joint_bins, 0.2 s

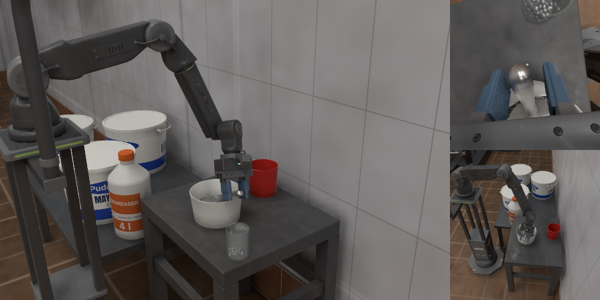R joints 10 73 84 -40 38 -61, 444 -189 289, -19 -37 -91, -98 10 17, 42. Camera -198 -1107 872, 52 77 -37, 83 -56 -3

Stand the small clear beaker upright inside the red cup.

126 113 137 134 133 123 113
